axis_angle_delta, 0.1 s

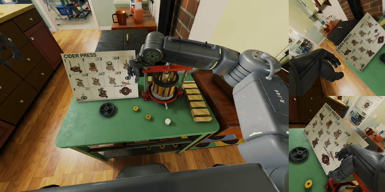R 515 7 194, -13 14 -98, 89 46 -6, 43, tips 13 14 105, 18 70 105, 3 70 105, -11 69 103, -23 70 92. L 480 399 341, 0 -1 -100, -98 20 0, 20, tips 12 -23 105, 20 -55 106, 5 -56 105, -8 -33 56, -18 -33 50. Base. Head -6 52. Camera 129 -6 538, 62 -6 -78, -10 -99 0

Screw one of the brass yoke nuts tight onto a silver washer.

right position: -2.9 0.5 -2.4; rotation: -0.29 -0.26 0.92 6.0; gripper: 3.8; thumb: 0.0 0.0 0.0; index: 0.0 -0.5 0.0; middle: 0.0 -0.5 0.0; ring: 0.0 -0.4 0.0; little: 0.0 -0.2 0.0
left position: 0.0 0.0 0.0; gripper: 2.0; thumb: 0.0 0.0 0.0; index: 0.0 0.1 0.0; middle: 0.0 0.0 0.0; little: 0.0 0.0 0.0
